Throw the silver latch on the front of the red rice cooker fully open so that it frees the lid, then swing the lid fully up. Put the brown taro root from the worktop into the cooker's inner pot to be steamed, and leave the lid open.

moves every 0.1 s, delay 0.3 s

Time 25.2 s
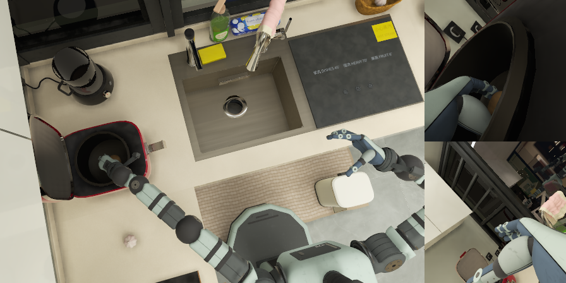C580 R592690276407487465466493594081t513490603i518589604m503590605r489590602e705732249 L415811286499600507589504455045t513487604i520429607m506430606r491464547e494760224

R502500499 Lt500499500i500501500m500501500
Lt500501500i500499500m500499500
hold
Li500498501m500499500
Lt500501500i500498501
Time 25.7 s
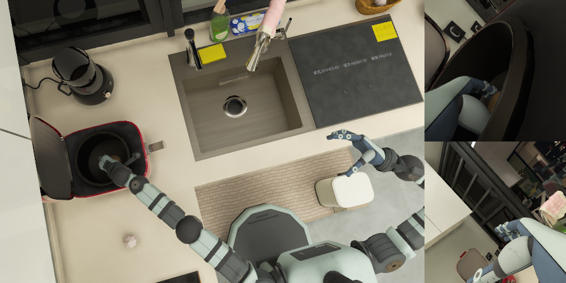C580 R593690277407487465466493594081t513490603i518589604m503590605r489590602e705732249 L415811286499600507589504455047t513489605i520429607m505429606r491464547e494760224

Lt500505500i500495500m500495500r500500501
Lt500511500i500489498m500492500r500501504
Lt500514500i500488498m500490500r500501504
Lt500514499i500490497m500489499r500501504
Lt500512498i500494498m500490499r500501504
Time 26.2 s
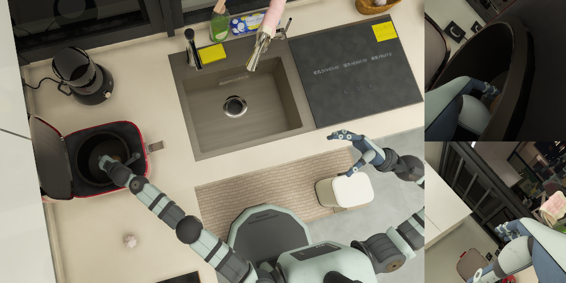C580 R593690276407487465466493594081t513490603i518589604m503590605r489590602e705732249 L415811286499600507589504455054t513492605i520424608m506426606r491464547e494760224

Lr500501504
hold
hold
Li500497499
hold
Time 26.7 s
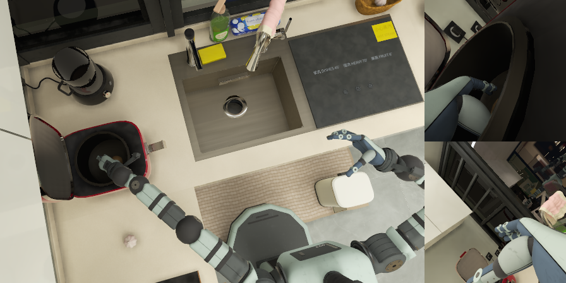C580 R593690276407487465466493594081t513490603i518589604m503590605r489590602e705732249 L415811286499600507589504455081t513510603i520414605m506411605r491466554e494760224

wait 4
L503493498
L503481498501500501500
L504468498502500502500
L504456497502500503500
L504449497502500504500
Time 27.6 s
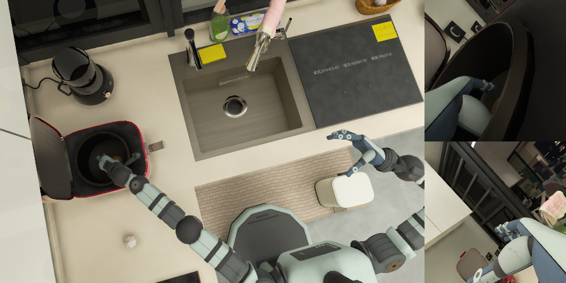C580 R593690276407487465466493594081t513490603i518589604m503590605r489590602e705732249 L415810286499600507589504455081t513511603i520411604m506411605r491466555e494759224

L504448498503501504500
L508453497503501504500
L515462494504500506500
L520468491505500507500
L526473488507500509500e506459466
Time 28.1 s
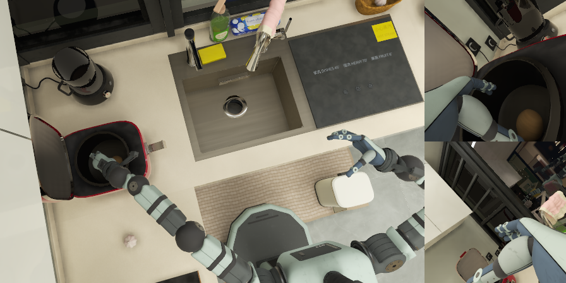C580 R593690276407487465466493594081t513490603i518589604m503590605r489590602e705732249 L415787286493599512589511455081t513511603i520411604m506411605r491466555e496740220

L532480486508500510500e506464460
L537485485508501511500
L539487484509501512500
L539488484509500512500
L534490485507500510500
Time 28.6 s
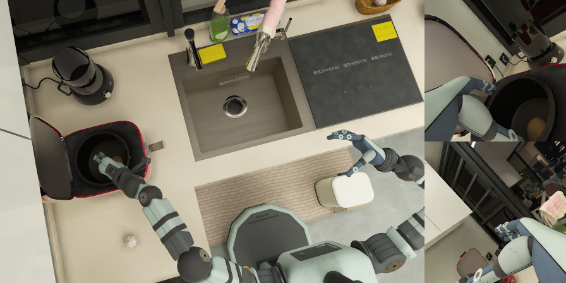C580 R593690276407487465466493594081t513490603i518589604m503590605r489590602e705732249 L426771281479595523586529458081t513511603i520411604m506411605r491466555e499716203

L527492488506500508500
L518494492504500505500
L511496495503500503500
L506498497
hold
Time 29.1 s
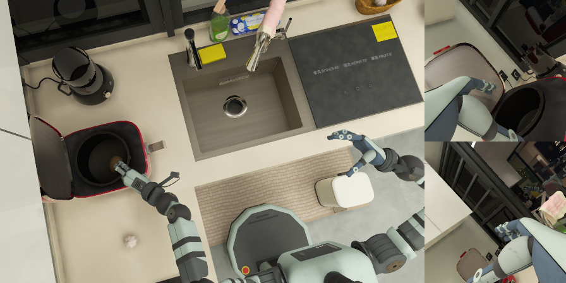C580 R593690276407487465466493594081t513490603i518589604m503590605r489590602e705732249 L444764273461584537578552464081t513511603i520411604m506411605r491466555e505706188

hold
hold
hold
L500500499
hold
L500500499
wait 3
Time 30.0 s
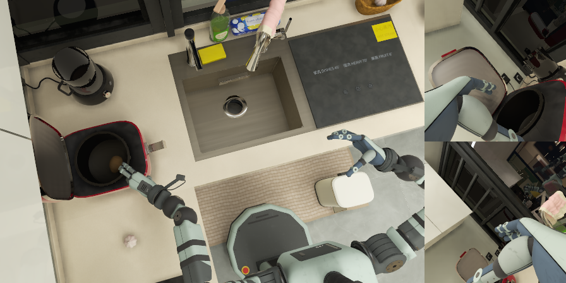C580 R593690276407487465466493594081t513490603i518589604m503590605r489590602e705732249 L446764272459582539576555466081t513511603i520411604m506411605r491466555e506705186

hold
hold
hold
hold
hold
L500499499500500501500
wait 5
L501499499
hold
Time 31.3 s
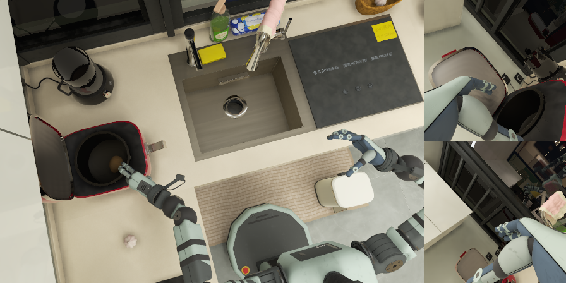C580 R593690276407487465466493594081t513490603i518589604m503590605r489590602e705732249 L446764272458582539576555466081t513511603i520411604m506411605r491466555e506705186

hold
hold
hold
hold
hold
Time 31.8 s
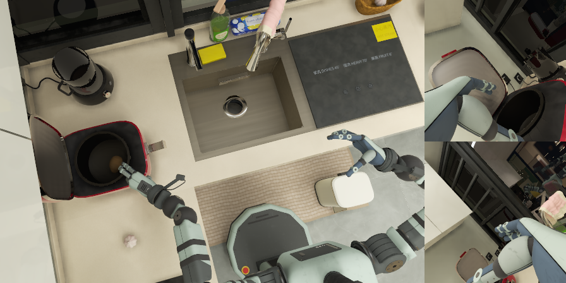C580 R593690276407487465466493594081t513490603i518589604m503590605r489590602e705732249 L446764272458582539576555466081t513511603i520411604m506411605r491466555e506705186

done
